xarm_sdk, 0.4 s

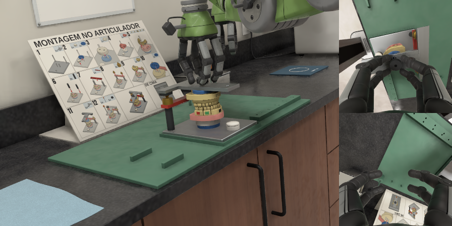R 587 -238 146, 0 0 -100, -53 85 0, 51, tips 19 -34 133, 18 33 133, -18 34 133, -18 -33 133. L 464 31 139, 0 0 -100, 98 -20 0, 20, tips 19 18 146, 18 -18 147, -18 -18 147, -18 18 146. Base. Camera -194 808 327, 69 -68 -25, -72 -68 -13
right.set_servo_cartesian([587.5, -238.0, 145.6, -179.9, -0.1, -148.3])
right.set_gripper_position(341)
right.move_thumb(18.6, -33.5, 132.9)
right.move_index(18.4, 33.1, 132.6)
right.move_middle(-18.4, 33.9, 132.7)
right.move_ring(-18.4, -33.4, 132.6)
left.set_servo_cartesian([464.1, 30.8, 139.5, -179.8, -0.1, 78.7])
left.set_gripper_position(136)
left.move_thumb(18.6, 18.0, 146.5)
left.move_index(18.4, -18.1, 146.6)
left.move_middle(-18.4, -18.4, 146.7)
left.move_ring(-18.4, 18.0, 146.4)
base.move(0.0, 0.0, 0.0)

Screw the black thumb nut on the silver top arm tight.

right.set_servo_cartesian([587.2, -238.0, 145.6, -179.8, -0.1, -148.3])
right.set_gripper_position(339)
right.move_index(18.4, 33.0, 131.8)
right.move_middle(-18.4, 33.8, 132.8)
right.move_ring(-18.4, -32.6, 132.0)
left.set_servo_cartesian([463.8, 30.6, 139.7, -179.8, -0.1, 129.2])
left.set_gripper_position(135)
left.move_thumb(17.9, 17.9, 146.3)
left.move_index(18.4, -18.6, 146.4)
left.move_middle(-18.4, -19.1, 146.2)
left.move_ring(-18.4, 17.9, 146.5)
